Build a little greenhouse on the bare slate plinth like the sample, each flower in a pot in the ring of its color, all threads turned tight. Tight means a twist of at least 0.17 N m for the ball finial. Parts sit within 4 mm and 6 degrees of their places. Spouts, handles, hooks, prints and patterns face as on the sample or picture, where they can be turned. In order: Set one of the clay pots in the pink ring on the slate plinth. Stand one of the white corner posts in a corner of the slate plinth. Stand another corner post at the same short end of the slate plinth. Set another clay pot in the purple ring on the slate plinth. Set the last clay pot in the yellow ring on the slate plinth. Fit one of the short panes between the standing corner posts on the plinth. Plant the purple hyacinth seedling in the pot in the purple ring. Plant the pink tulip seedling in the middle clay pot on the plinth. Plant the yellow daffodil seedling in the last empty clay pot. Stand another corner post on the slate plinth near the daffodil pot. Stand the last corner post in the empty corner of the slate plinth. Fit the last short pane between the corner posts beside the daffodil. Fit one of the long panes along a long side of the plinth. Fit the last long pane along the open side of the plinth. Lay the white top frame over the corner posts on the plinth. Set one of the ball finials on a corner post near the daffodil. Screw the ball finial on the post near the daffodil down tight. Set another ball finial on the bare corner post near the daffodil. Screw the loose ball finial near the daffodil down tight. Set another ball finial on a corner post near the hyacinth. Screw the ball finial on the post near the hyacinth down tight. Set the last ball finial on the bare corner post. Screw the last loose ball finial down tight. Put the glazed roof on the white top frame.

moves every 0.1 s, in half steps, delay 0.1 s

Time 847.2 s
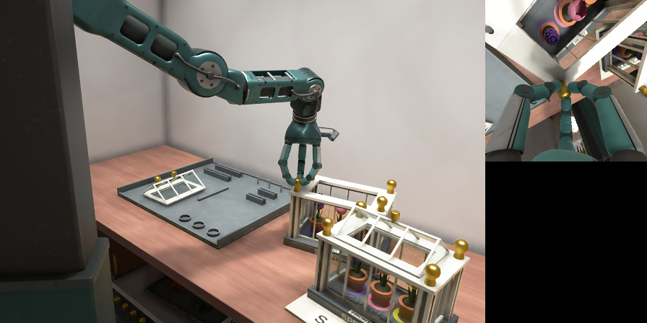C520 R538599485494596472477471407017t500482652i510506651m482510652e479529456

R500500500500570500500t500522489i480488486m527484483
R497500502500568500500i483490488
R497500507499558498500i485492490
R496500509499544498500t500522488i487493492m528483482
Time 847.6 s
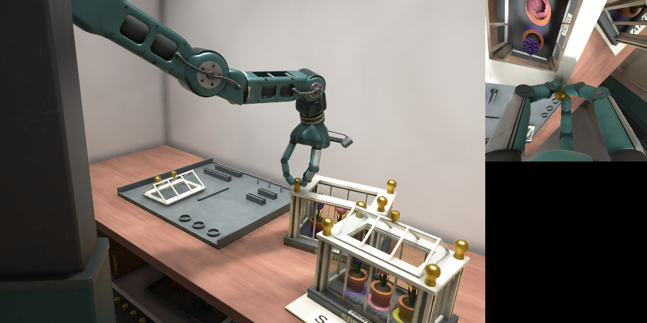C520 R539599482481596478437471428012t500483652i504502647m481511653e479529455

R498500515502526499500i490495494m528483482
R497500518i491496495m528483482
Ri492496495m528482481
R499500517t499521488i492497496m527482481
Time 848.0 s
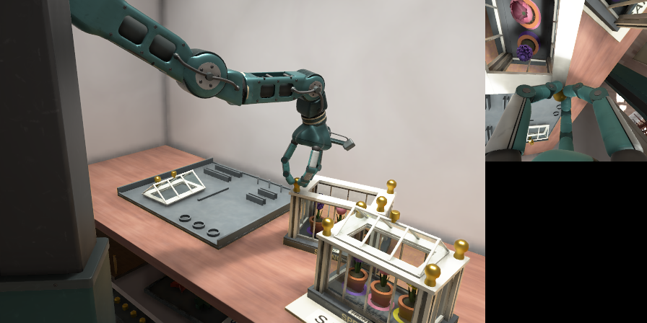C520 R538599482479596481427471438011t500484652i503502647m481511653e479529455

R500502504500500500500t499521488i493497496m527481481
Rt499521488i493498496m527481481
Rt499521488i494498497m527481481
Rt499521488i494499498m527480481
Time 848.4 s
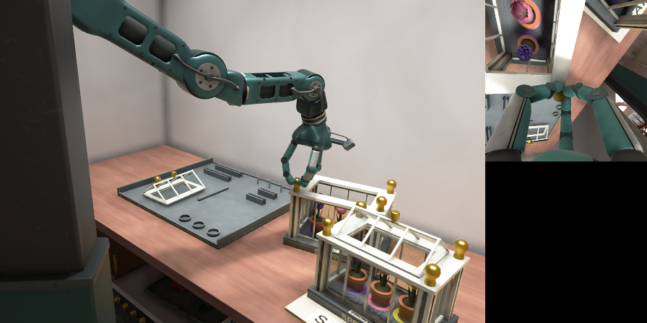C520 R538599482479596480427471438011t500484651i503502647m481511652e479530455

Rt499521488i494499498m527480481
Rt499521488i495500498m527480480
R499502503t499521488i495500498m527479480
R500500500t499521488i496500499m527479480
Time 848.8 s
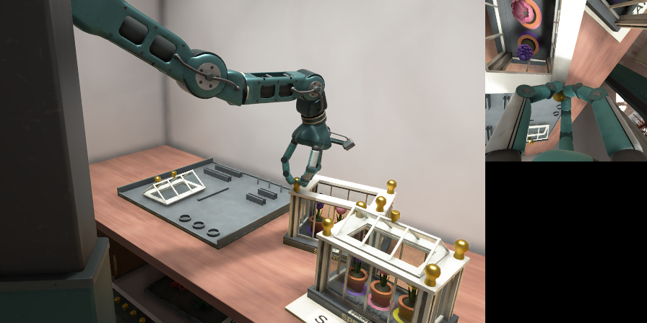C520 R538599483479596480427471438010t500484651i503502647m481511652e479530455

R500500500t498521487i496501499m527479480
Rt498522487i497501499m527479479
Rt498521487i497502499m527479479
Rt499514492i498501499m519486488
Rt500503499i499500500m505496498
Rt500499500i501500500m499500500
Rt500499500i501501500m499501500
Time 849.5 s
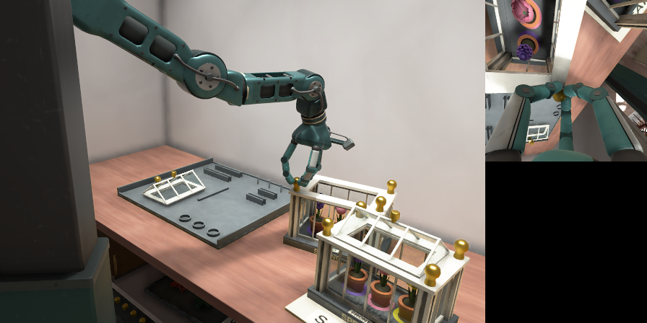C520 R538599483479596480427471438013t500483652i504502648m480511653e479530455

Rt500499500i502501500m499501500
Rt500498500i503502501m499501500
Rt500494500i510506502m496503500
Rt500493500i514508503m495503499
Rt500495500i513507503
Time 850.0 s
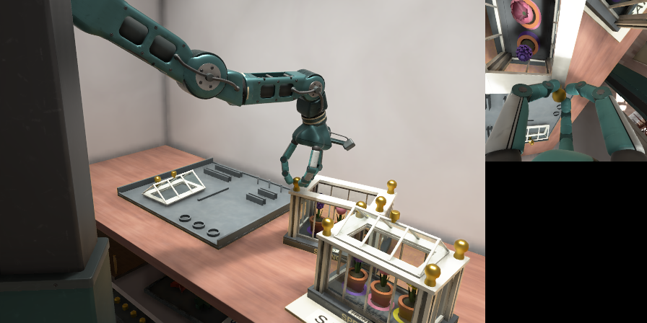C520 R538599483479596480427471438023t500478652i510506649m476514653e479530455

Ri509505503m500500499
Rm503498500
Ri503502501
hold
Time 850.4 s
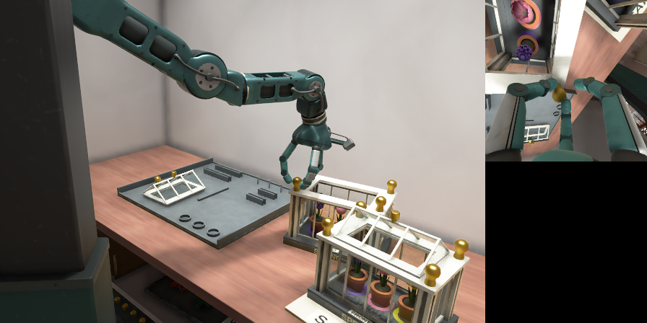C520 R538599483479596480427471438035t500475652i520512652m476514652e479530455

Rm502499500
hold
R499496503
R496484509
R492466514
R483452515
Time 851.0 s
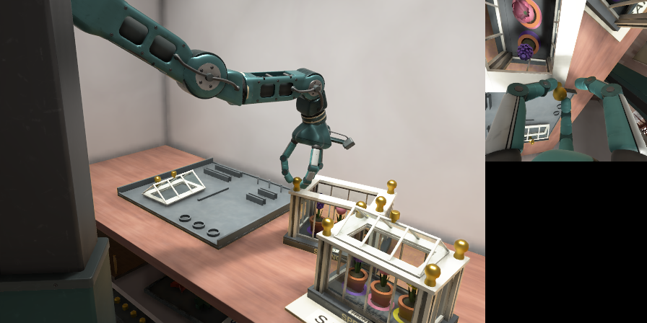C520 R538598483479596481427471438034t500475652i522513653m478513652e478530455

R473450517500496500500
R459478520500492500500
R452510525500490500500
R460538522499492503500
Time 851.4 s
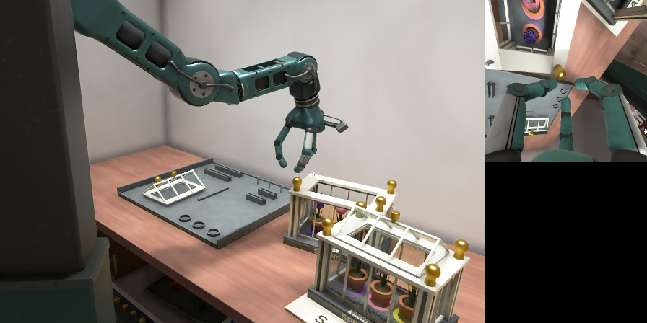C520 R533589487480596480428472436034t500475652i522513653m478513652e474535456

R473546517499494503500
R485540509
R491526505500498500500
hold
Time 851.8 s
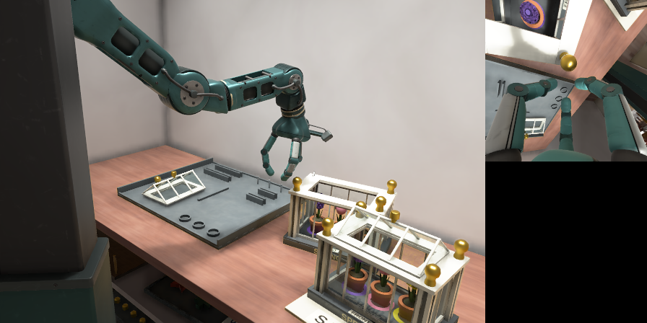C520 R526598491480596479432471433034t500475652i522513653m478513652e469539457

hold
hold
R498500501
hold
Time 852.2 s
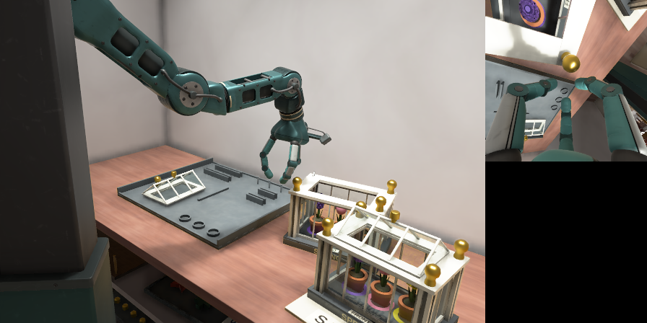C520 R526599491480596479432471433034t500475652i522513653m478513652e469539457

R500500500
Re500510500
R500498500e500518500
R500498500e500524500
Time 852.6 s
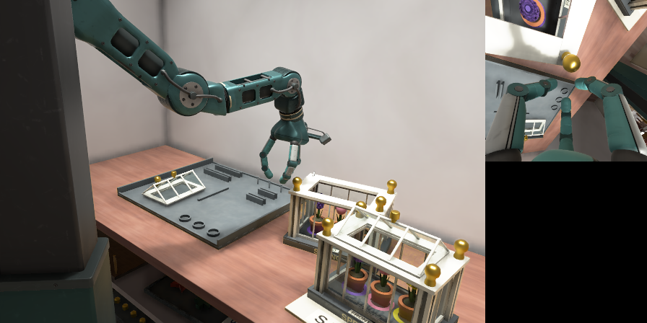C520 R526599491480596479432471433034t500475652i522513653m478513652e469540457

Re501524502
Re503528501
Re503530501
R500498500500500500500e504532502
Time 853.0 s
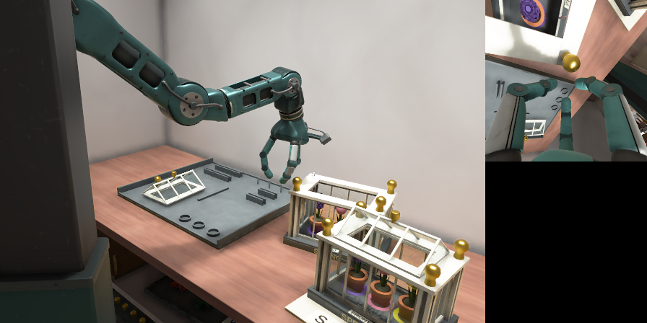C520 R526599491480596479432471433034t500475652i522513653m478513652e469545457

Re505534504
Re507536503
Re508536505
Re508534505
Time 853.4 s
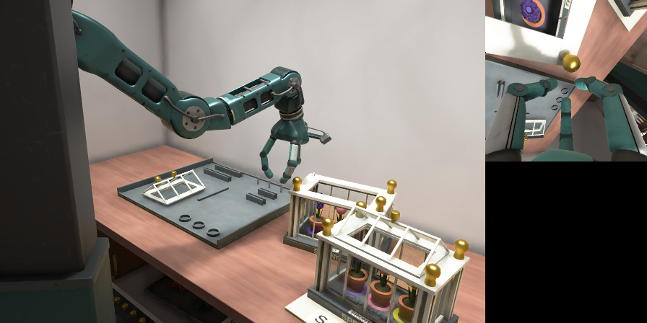C520 R526599491480596479432471433034t500475652i522513653m478513652e470553458

Re508532505
Re508528505
Re508528505
Re508524505
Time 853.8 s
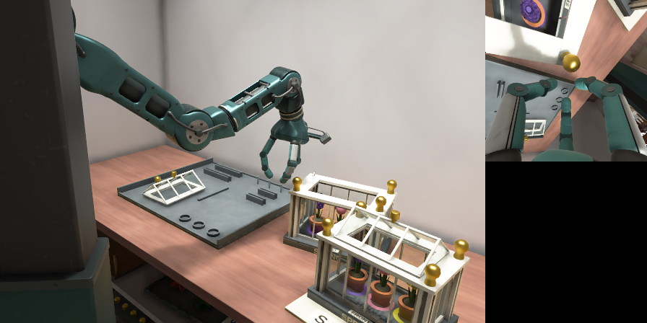C520 R526599491480596479432472433034t500475652i522513653m478513652e472560459

Re508522505
R500500500e507518503
Re504516502
R500502500
